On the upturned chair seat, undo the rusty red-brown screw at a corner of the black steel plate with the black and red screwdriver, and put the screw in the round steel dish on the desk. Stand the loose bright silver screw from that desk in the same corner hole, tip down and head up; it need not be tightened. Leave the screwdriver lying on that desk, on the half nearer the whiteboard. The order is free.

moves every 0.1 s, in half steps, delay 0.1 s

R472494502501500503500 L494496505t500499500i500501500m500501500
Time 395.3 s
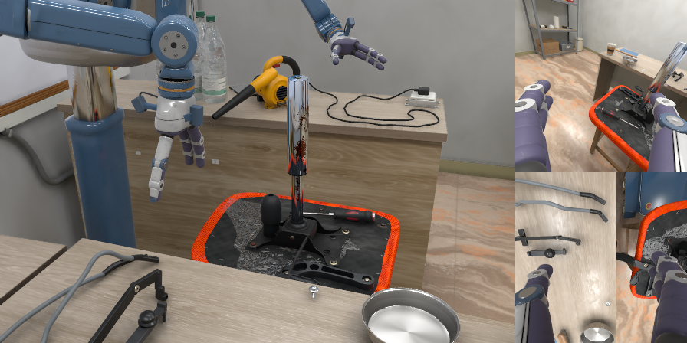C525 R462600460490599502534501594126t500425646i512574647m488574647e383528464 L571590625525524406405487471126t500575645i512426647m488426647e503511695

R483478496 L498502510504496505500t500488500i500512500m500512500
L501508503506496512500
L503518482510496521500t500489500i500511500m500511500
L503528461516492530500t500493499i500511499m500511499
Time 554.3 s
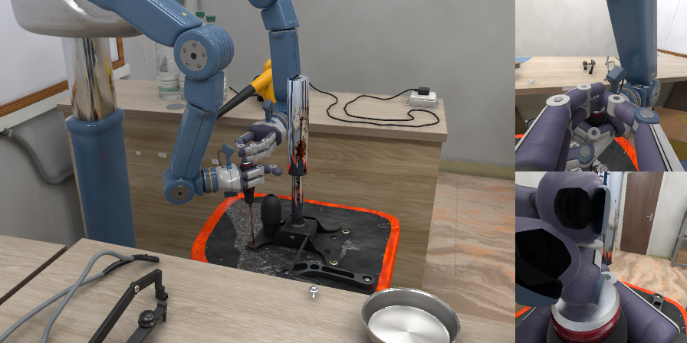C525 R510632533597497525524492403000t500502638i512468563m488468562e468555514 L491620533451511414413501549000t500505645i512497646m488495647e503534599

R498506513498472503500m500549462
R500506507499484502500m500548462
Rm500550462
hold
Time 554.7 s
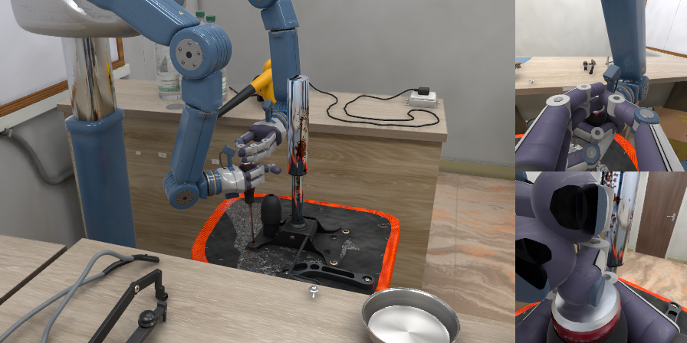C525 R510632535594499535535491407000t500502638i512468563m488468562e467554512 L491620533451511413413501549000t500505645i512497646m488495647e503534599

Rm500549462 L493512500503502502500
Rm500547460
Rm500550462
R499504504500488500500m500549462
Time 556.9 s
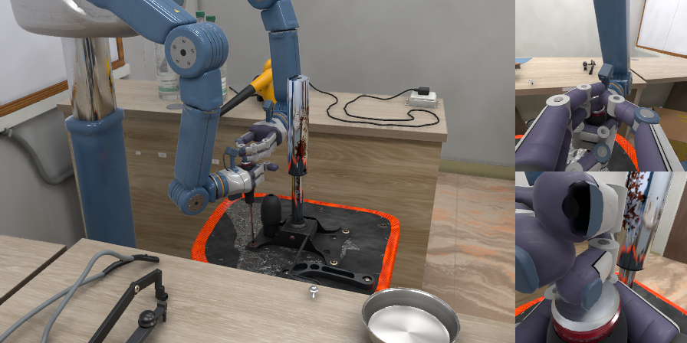C525 R508633540582499558557490419000t500502638i512468563m488468562e466552507 L491620533451511414413502550000t500505645i512497646m488496647e503535600

R495508504501482498500m500547460
R493510507503472499500m500550462
R490510510503468499500m500549462
R489510509501468498500m500548462
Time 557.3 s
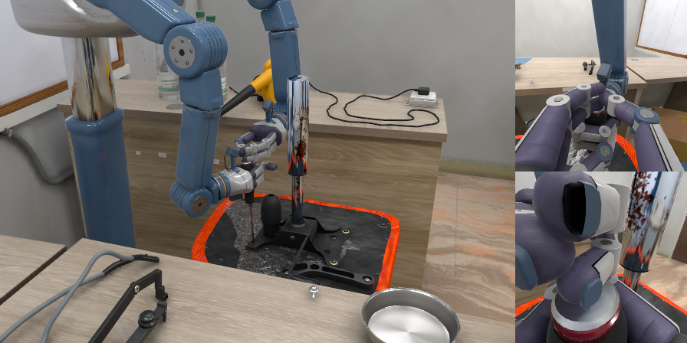C525 R507633542575500566566490425000t500502638i512468563m488468562e465552506 L491620533451510414413502550000t500505645i512497646m488496647e503535600

R492510504502476497500m500550462
hold
Rm500549462
Rm500547460
Rm500550462
R496512502504482498500m500549462
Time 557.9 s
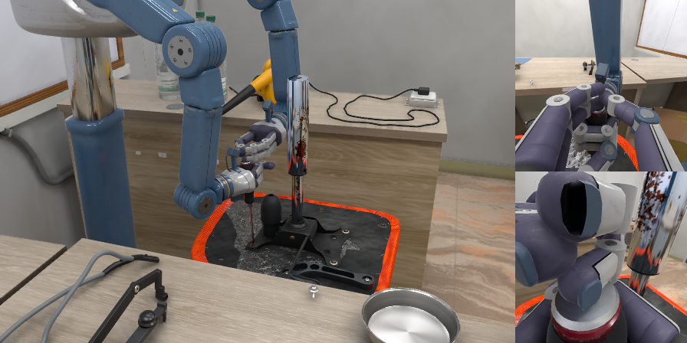C525 R506633542571500571570489430000t500502638i512468563m488468562e465552506 L491620533451510414413502550000t500505645i512497646m488496647e503535600

R492512504504472498500m500548462
R488512506504466501500m500550462
R484512509504464501500
R484512509506468499500m500549462
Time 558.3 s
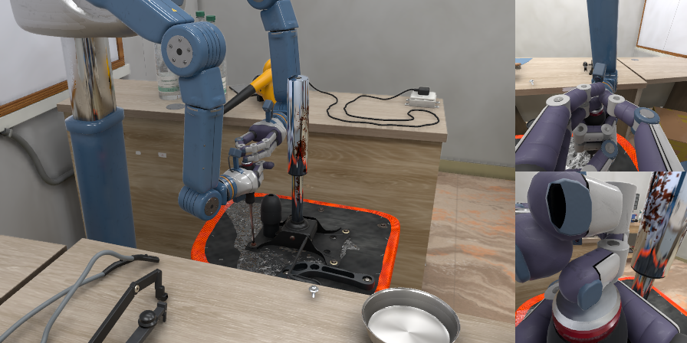C525 R505633543562500578578489438000t500501638i512468563m488468562e465552505 L491620533451510413413502549000t500505645i512497646m488493648e503535600

Rm500547460
R484512506506484502500m500550462
Rm500549463
Rm500548462
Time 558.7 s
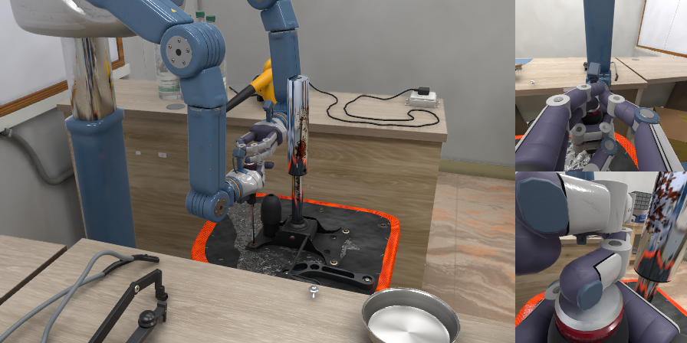C525 R505633543558500581581489442000t500501638i512468563m488468562e464552505 L491620533451510413413503549000t500505645i512497646m488489649e503535600

R479512510506482499500m500550462
R476514513506480499500
R473514515m500549462
R470516516506480502500m500547460
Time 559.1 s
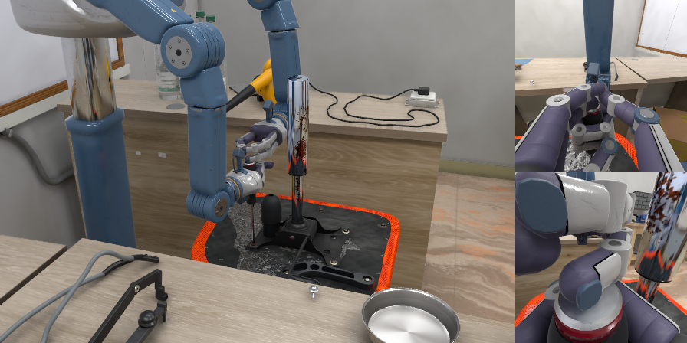C525 R505633544557500582582488444000t500501638i512468563m488468562e464552505 L491620533451510413413503549000t500505645i512497646m488489649e503535600

R470514516m500550462 L493520500
R473514515m500549463 L494520498
R474514513509484501500m500548462
Rm500550462
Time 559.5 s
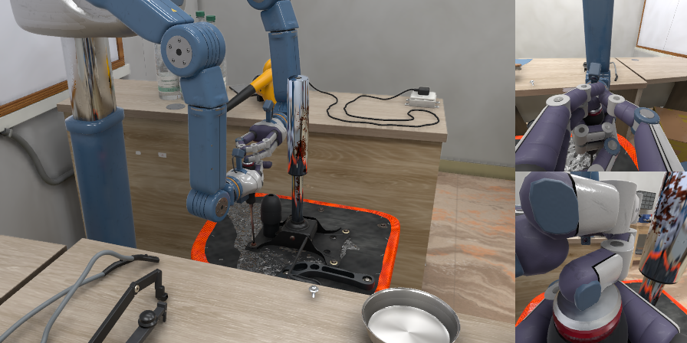C525 R504633545555500583583488445000t500501638i512468563m488468562e464552505 L491620533451510413413502549000t500505645i512497646m488493648e503535600

hold
Rm500549462
R472516512509480504500m500547460
R467516516509474504500m500550462
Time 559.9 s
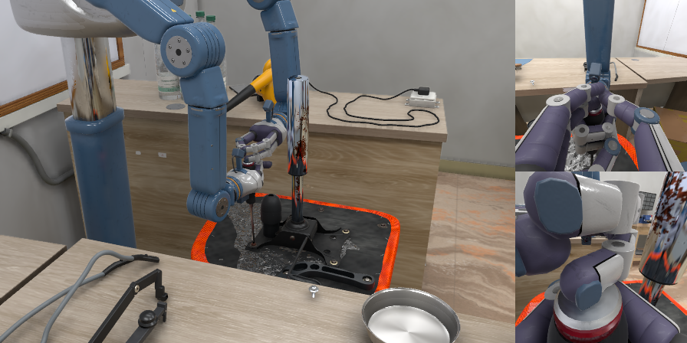C525 R504633544554500584583488446000t500501638i512468563m488468562e464552505 L491620533451510413413502549000t500505645i512497646m488492649e503535600

R463514518508470506500m500549463
R459514520510470507500m500548462
R460514519511472505500m500550462
hold
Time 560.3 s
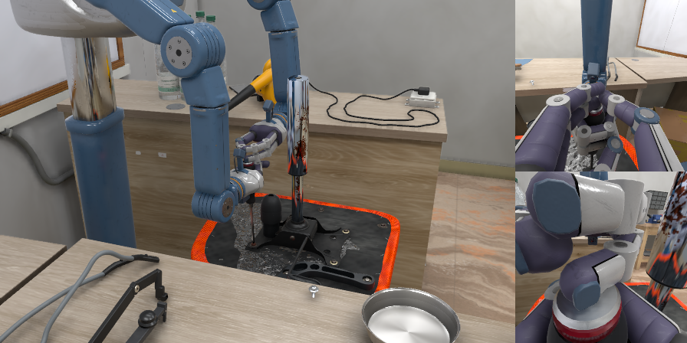C525 R503633546546501589588488454000t500501638i512468563m488468562e464553505 L491620533451510413413502549000t500505645i512497646m488492648e503535600

Rm500548462
R468514514510484507500m500547460
Rm500550462
Rm500549462
R465514515m500548462
R461514517510476507500m500550462
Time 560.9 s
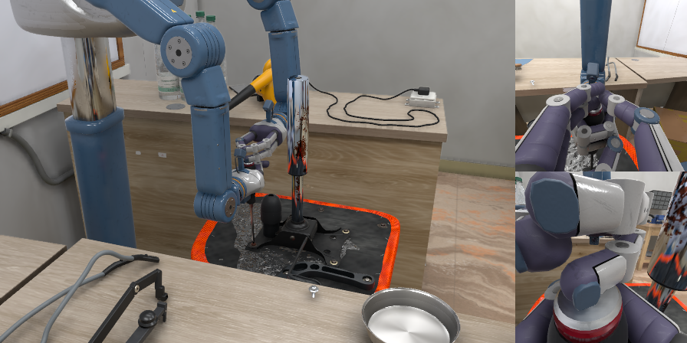C525 R503633546546501589588488455000t500501638i512468563m488468562e464552505 L491620533451510413413502549000t500505645i512497646m488492648e503535600

R455514520512470508500
R452514520512466508500m500549462
R452514520510466510500m500547460
R455514520m500550462
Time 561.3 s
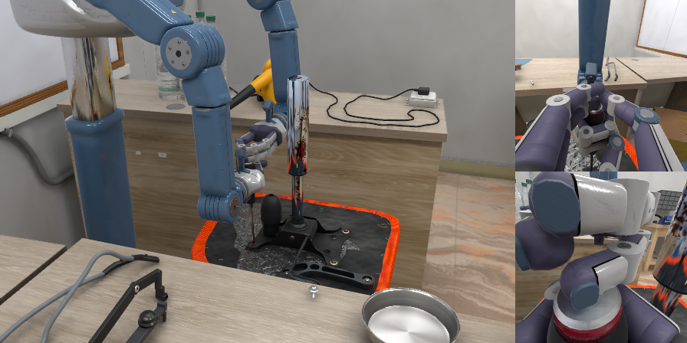C525 R501633546538501593592487463000t500501638i512468563m488468562e464553505 L491620533451510413413502549000t500505645i512497646m488492649e503535600

R456514518m500549462
R456514518512482511500m500548462
Rm500550462
R456514518512480511500m500550461
R452514520512474511500t500506497m500548462
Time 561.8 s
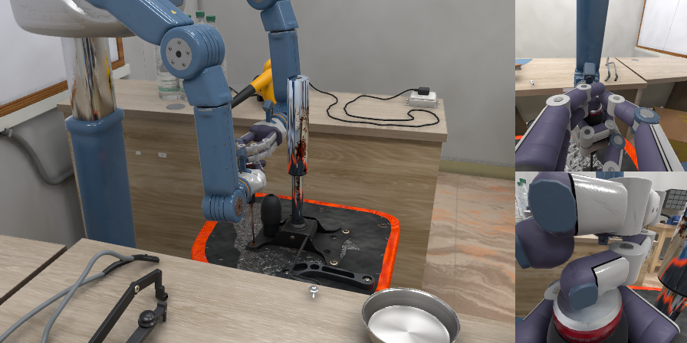C525 R501633547535501594593487466000t500501638i512468563m488468562e464553506 L491620533451510413413502549000t500505645i512497646m488492649e503535600

R446514521513468514500m500547459
R442514523513466514500t500509495m500549461
R439514526514464515500m500547461
R440514524t500509496m500547460
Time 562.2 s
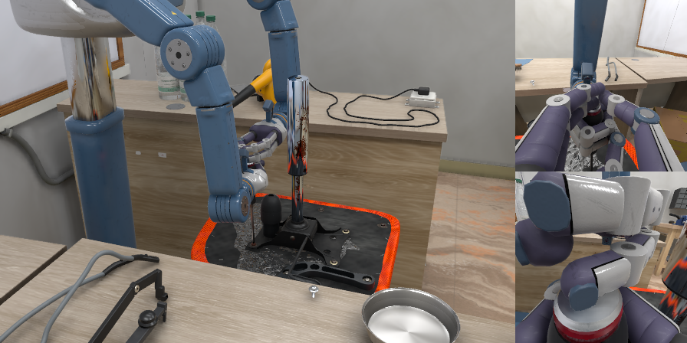C525 R500633547526502596596487474000t500502637i512468563m488468562e464554506 L491620533451510413413503549000t500505645i512497646m488490649e503535600

R441514525513476516500m500549461
Rm500548460
Rt500508497m500547460
R441514525514478515500m500545458
